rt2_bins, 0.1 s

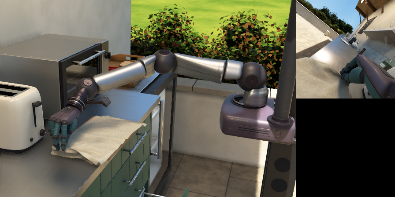R 611 505 953, 2 43 -90, 6 90 43, 0, tips 14 40 126, 24 49 125, 5 50 126, -11 43 56, -22 42 51. Camera 30 1467 1535, 27 -90 -35, -95 -30 3

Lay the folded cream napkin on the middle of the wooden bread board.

0 129 126 127 115 129 129 255 128 128 128 128 128 128 128 128 128 128 128 128 128 128 128
